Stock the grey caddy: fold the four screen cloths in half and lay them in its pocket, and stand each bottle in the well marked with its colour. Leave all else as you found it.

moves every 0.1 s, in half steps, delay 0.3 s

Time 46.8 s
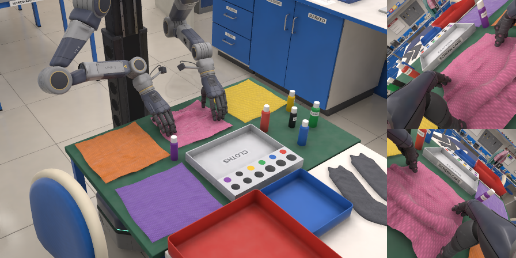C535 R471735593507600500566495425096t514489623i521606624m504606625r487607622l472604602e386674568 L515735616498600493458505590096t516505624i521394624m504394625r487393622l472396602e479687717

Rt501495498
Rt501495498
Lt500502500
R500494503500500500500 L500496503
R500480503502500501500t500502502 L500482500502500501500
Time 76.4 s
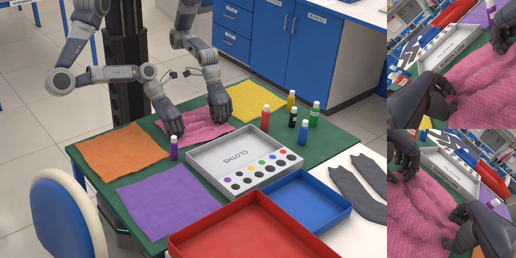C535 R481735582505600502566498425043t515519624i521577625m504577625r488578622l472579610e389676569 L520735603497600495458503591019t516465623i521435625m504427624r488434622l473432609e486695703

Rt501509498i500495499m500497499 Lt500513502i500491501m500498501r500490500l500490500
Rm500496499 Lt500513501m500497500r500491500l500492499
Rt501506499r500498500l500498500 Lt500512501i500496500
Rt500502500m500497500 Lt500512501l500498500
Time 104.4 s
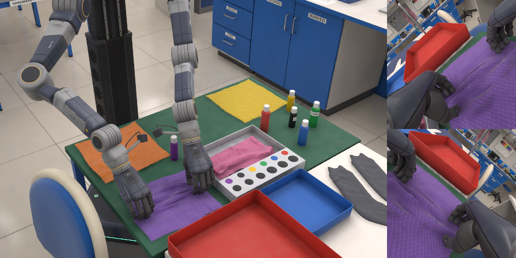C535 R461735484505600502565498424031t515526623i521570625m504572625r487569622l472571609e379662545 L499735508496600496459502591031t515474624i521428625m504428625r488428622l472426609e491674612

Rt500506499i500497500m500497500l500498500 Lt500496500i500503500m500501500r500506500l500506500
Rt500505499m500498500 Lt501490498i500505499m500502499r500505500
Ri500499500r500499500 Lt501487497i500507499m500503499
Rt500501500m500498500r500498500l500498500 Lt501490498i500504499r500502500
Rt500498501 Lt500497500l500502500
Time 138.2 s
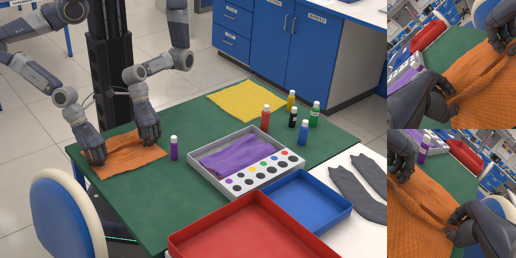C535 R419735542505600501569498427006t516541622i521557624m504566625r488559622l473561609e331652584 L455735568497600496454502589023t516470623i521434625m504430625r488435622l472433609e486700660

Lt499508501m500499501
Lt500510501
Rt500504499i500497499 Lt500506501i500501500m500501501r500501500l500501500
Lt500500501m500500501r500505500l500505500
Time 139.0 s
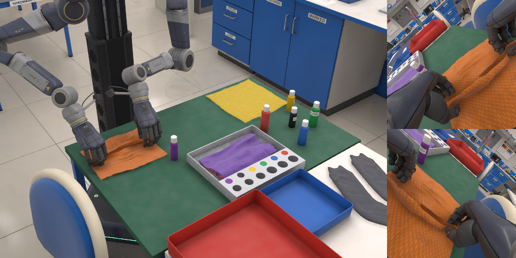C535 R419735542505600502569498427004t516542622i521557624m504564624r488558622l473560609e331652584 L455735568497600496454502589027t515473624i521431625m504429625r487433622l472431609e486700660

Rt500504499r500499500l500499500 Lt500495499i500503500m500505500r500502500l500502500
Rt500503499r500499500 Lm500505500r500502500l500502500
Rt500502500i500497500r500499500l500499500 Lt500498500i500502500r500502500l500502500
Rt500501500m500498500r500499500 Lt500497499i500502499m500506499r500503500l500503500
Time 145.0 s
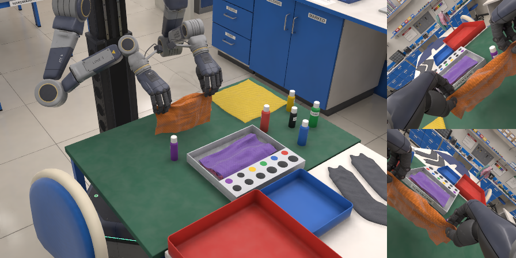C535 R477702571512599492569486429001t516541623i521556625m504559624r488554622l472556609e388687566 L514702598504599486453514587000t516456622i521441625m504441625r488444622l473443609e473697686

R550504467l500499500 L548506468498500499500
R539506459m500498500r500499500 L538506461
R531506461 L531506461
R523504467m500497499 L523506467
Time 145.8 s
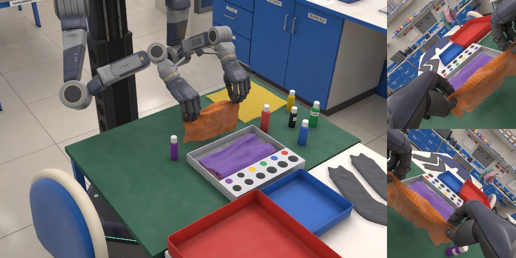C535 R499705560512599491569485429001t516541623i521556625m504559625r488553622l472555609e403684561 L536705587504599485454515587000t516456622i521441625m504441625r488444622l473443609e483700668

R498498503
hold
R499500502
Rt501510496
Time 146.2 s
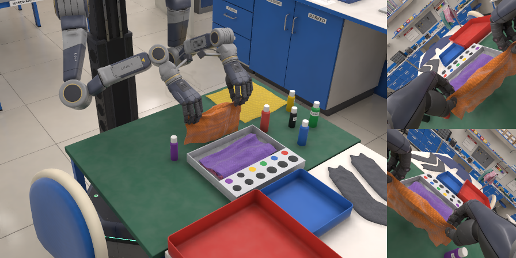C535 R499705559513599491569485429001t516542623i521557625m504559625r488553622l472555609e403683561 L537705586504599485454516587000t516456622i521441625m504441625r488444622l473443609e483700668

R497502500
hold
hold
hold
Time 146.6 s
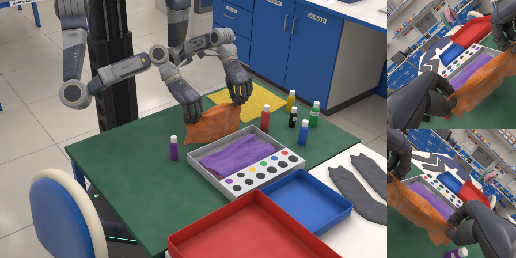C535 R499705559513599491569485429001t516542623i521557625m504559625r488552622l472554609e403684561 L537705586504599485454516587000t516456622i521441625m504441625r488444622l473443609e483700668

hold
hold
R502502497 L502502497
R507508490 L507508490
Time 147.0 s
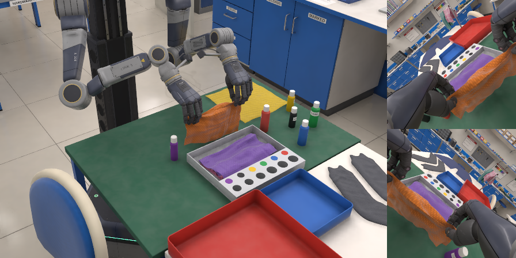C535 R499705559513599491569485429001t516542623i521557625m504559625r488552622l472554609e402684561 L537705586504599485454516587000t516456622i521441625m504441625r488444622l473443609e483700668

R512512484502500501500 L512514484
R515516479 L515516479502500501500
R515518476 L516516477
R515518476 L516518477
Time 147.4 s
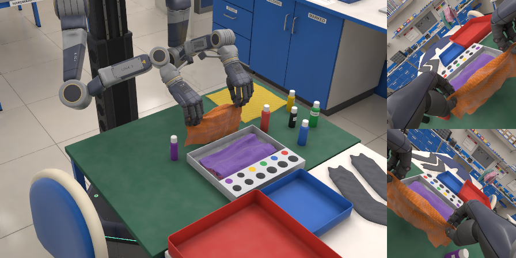C535 R501707557512599491569485429001t516542623i521557625m504559625r488552622l472554609e403683561 L538707584504599485454516587000t516456622i521441625m504441625r488444622l473443609e484700667

R516516477502500501500 L516518477502500501500
R516516477 L516516477
R517516476502500501500e511490488 L516516477502500501500
R516518477e511488488 L517518476502500501500
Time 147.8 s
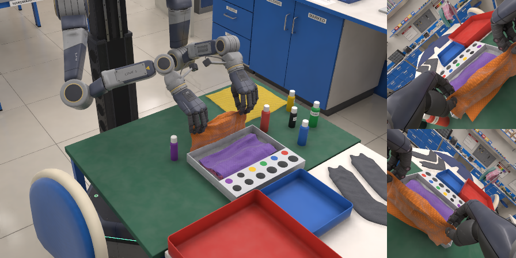C535 R505711551511599492569487429001t516542623i521557625m504559625r488552622l472554609e405682560 L542711578503599486454514587000t516456622i521441625m504441625r488444622l473443609e487700662

R516516477503500500500 L517518476502500501500
R516516477 L516516477502500501500
R517516476502500501500 L516516477502500501500
R516516477503500502500 L516516477502500501500
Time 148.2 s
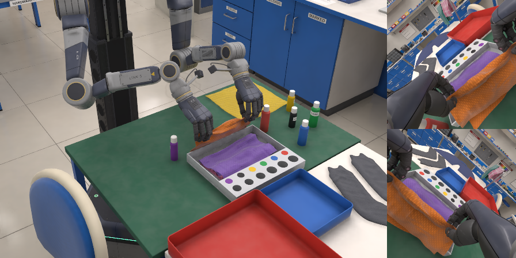C535 R509715546511599494569488429001t516542623i521557625m504559625r488552622l472554609e407680558 L546715573502599488454512588000t516456622i521441625m504441625r488444622l473443609e490699658

R517516476503500502500 L519516477503500502500
R516516474503500502500 L517516476503500502500
R517516476503500502500 L517516476503500502500
R517514476503500502500 L516514477503500502500
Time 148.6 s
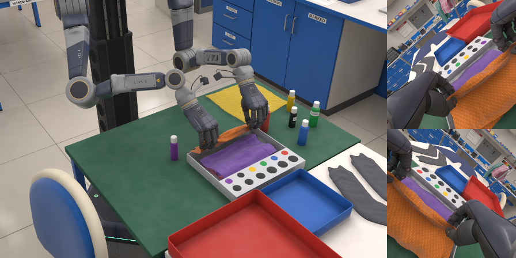C535 R513719540509600496569491428001t516542623i521557625m504559625r488552622l472554609e411678556 L550719567500599490454509588000t516456622i521441625m504441625r488444622l473443609e494698652

R516514477503500502500 L517512476503500502500
R516510474503500502500 L519510474503500502500
R519508474503500502500 L519510474503500502500
R519508474503500502500e529478491 L519508474503500502500
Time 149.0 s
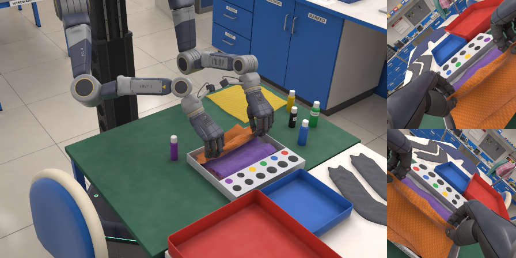C535 R517723535507600499569495428001t516542623i521556625m504559625r488552622l472554609e416676555 L554723562498600493453505588000t516456622i521441625m504441625r488444622l473443609e498695647

R517508476503500502500e526478491 L516506477504498501500
R515504479 L514504480
R510502485502500501500 L509502484502500501500
R506500492 L505500489
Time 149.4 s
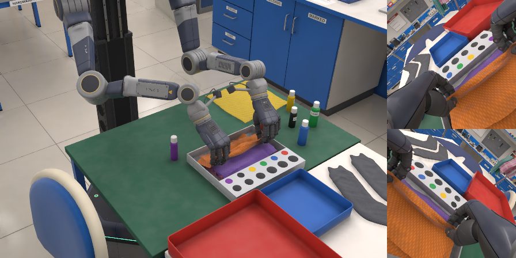C535 R521725529504600502570499428001t516542623i521556625m504559625r488552622l472554609e421671554 L559725556496600496453502588000t516456622i521441625m504441625r488444622l473443609e502692640

R502500497 L502500497
R500498500
hold
hold
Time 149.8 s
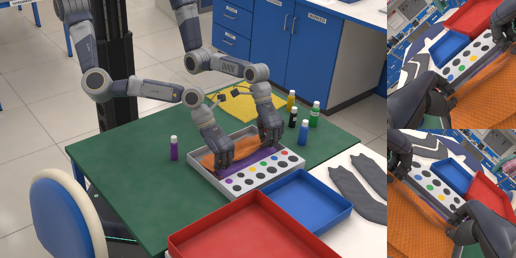C535 R523726526504600503570500428001t516542623i521556625m504559625r488552622l472554609e424670553 L560726553495600497453500588000t516456622i521441625m504441625r488444622l473443609e504690638

hold
hold
R497498500
hold
R496498502
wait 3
R500498497507500505500 L501498498507500505500
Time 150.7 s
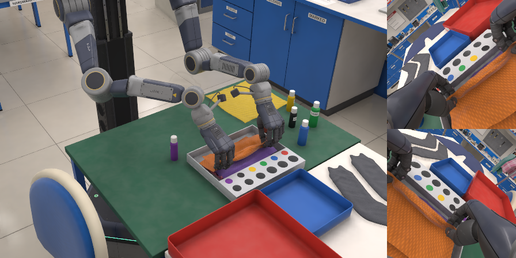C535 R523726526504600503570500428001t516542623i521556625m504559625r488552622l472554609e424670553 L560726553495600497453501588000t516456622i521441625m504441625r488444622l473443609e504690638

R501498496513500509500 L502496497513500509500
R503496495515500510500 L503496495515500510500
R502498497515500510500 L502498497515500510500
R502496497515500510500 L501498498515500510500
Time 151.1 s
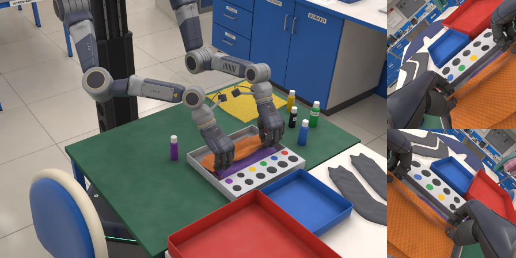C535 R523726526500600508569506428001t516542623i521556625m504559625r488552622l472554609e426668553 L561726553492600502453495588000t516456622i521441625m504441625r488444622l473443609e506688635

R501496498515500510500 L501496498513500509500
L500496500508500506500
hold
L497498500
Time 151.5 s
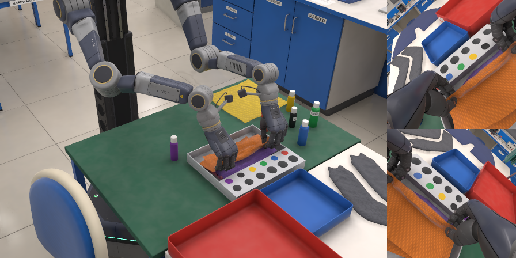C535 R524725525492598519568520430001t516541623i521556625m504559624r488552622l472554609e433663553 L561725552484598512454481587000t516456622i521441625m504441625r488444622l473443609e511683629

hold
hold
Rt500504498i500497499m501500500r500504500l500504500 Lt500500499i500502499m500500499r500497500l500497500
Rt500493501i500505500m500506501r500511500l500508500 Lt499511501i500496500m500495500r500491500l499491500
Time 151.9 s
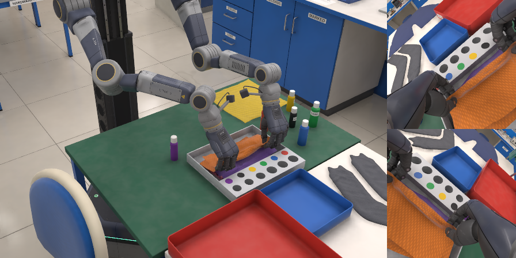C535 R524725525492598520568520430001t516541623i521556625m504559624r488552622l472554609e433663553 L561725552483598514454480587000t516456622i521441625m504441625r488444622l473443609e512682629

Rt499485501i500511500m500509501r500515500l500512500 Lt499518503i500491501m500491501l500491500
Rt499484501i500512500m500508500 Lt499517502i500490501r500491500l500492500
Rr500507500l501508500 Lr500494500l500493500
Rt500496500i500503500m500502500l500505500 Lt500504500i500498500
hold
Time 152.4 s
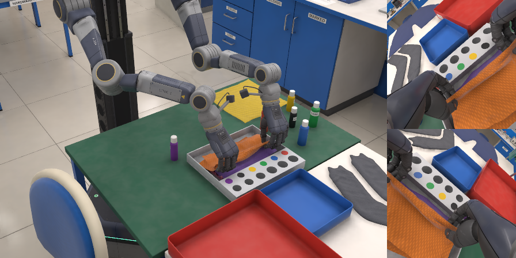C535 R524725525491598520568520430017t515532624i521563625m504565625r488565622l472564609e433663553 L561725552483598514454480587019t515468624i521436625m504434625r488436622l472435609e511682629

hold
hold
hold
hold
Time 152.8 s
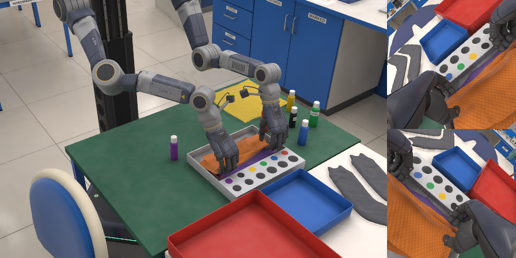C535 R524725525492598520568520430028t515525624i521569625m504568625r488569622l472570609e433663553 L561725552483598514454480587029t515475624i521432625m504432625r488431622l472429609e511682629

hold
hold
L496498502
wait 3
R501484498498500499500 L502484497498500499500
R503468495495500497500t500495500i500505500m500505500r500505500l500505500 L505468493495500497500t500504500i500495500m500495500r500495500l501495500
R500454497490500493500t500487500i500513500m500513500r500512500l500513500 L501454498490500493500t500513500i500487500m500487500r500488500l501488500
R495446504487500491500t500479500i500520500m500517500r500516501l500520499e474496481 L494446505487500491500t500521500i500479500m500481500r500480500l500480499
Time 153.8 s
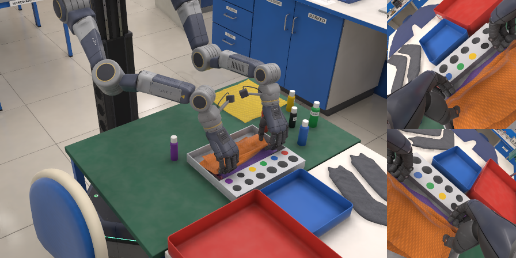C535 R524725525491598520568520430028t515525624i521569625m504568625r488569622l472570609e433663553 L561725552483598514454480587029t515475624i521432625m504432625r488431622l472429609e511682629

R486446517485500490500t500481500i500518500m500518500r500515501l500518498 L486446517485500490500t500519500i500481500m500483500r500482500l500483498
R477450528484500488500m500512500r500513500 L479450529484500488500i500489500m500488500r500488500
R470460538485500490500 L472460539485500490500l500497499
R468468541487500491500r500504499 L471468541487500491500
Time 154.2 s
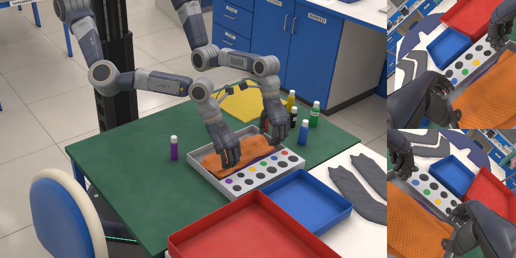C535 R524715525497599512569511428059t515510624i521585625m504583625r488583622l472588609e427663550 L561715552489599506453490588060t515491624i521415626m504416626r488415622l472411609e509685631

R473478537491500491500 L474478536490500493500
R480486528493500495500 L480486528495500497500
R490494515 L490494515498500499500
L497498505
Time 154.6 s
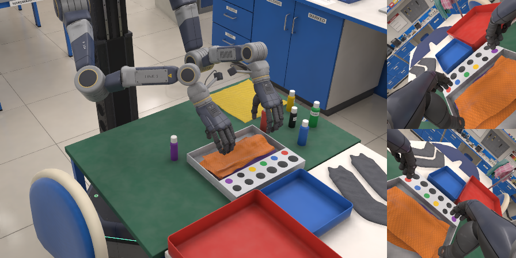C535 R518707532506600501569497428076t515501624i521592625m504592625r487593622l472593608e418668549 L556707559497600495453503588076t515499624i521408625m504408626r487408622l472406608e502692640

hold
hold
R496494502 L508502496498498496500t500503500i500496500m500496500r500496500l500497499
R493488503 L517508490497494490500t501512500i500490500m500488500r500490500l500492496
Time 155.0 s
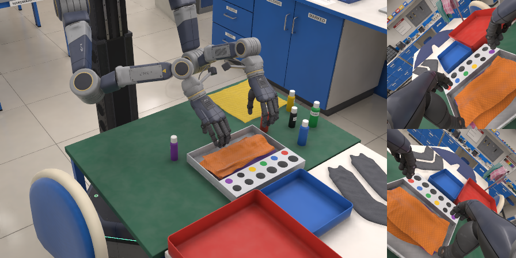C535 R517706535507600499569495428076t515501624i521592625m504592625r487593622l472593608e417669550 L554706562498600493453505588076t515499624i521408625m504408626r487408622l472406607e501693642

R489484502 L524516487497490488500t501513499i500490500m500487500r500487500l500490495
R488482503e491490491 L529520484496488485500i500493499l500493496
R488480503 L528524485494488484500t500503499i500496499l500495497
R488480503 L523528489494488484500l500498499
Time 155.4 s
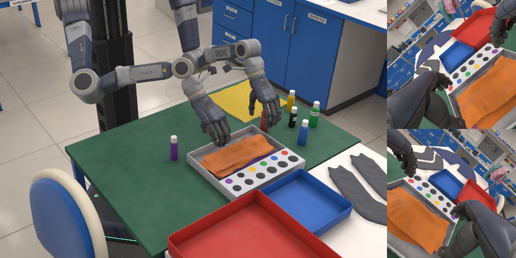C535 R516704535507600499569495428076t515501624i521592625m504592625r487593622l472593608e416669549 L557707560503600492451509586092t515507624i521400626m504400626r487400622l472402606e501693642

R489482505 L515530496495488487500
R489482505 L509530501495492489500
R491484506 L505536503497496493500
R491486506 L504538505
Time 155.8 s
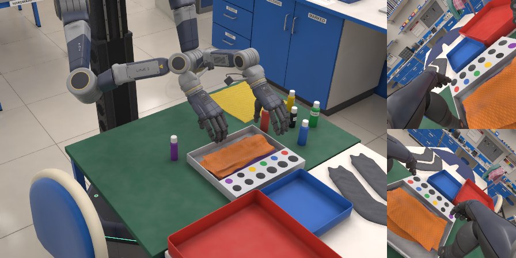C535 R514700535507600499569495428076t515501624i521592625m504592625r487593622l472593608e414667548 L563713557515598489444518581096t515512623i521396625m504394626r487394622l472395602e499694644

R491486506 L502538504
R491488506 L502532504
R494492505 L500524503
R497494505 L499518502
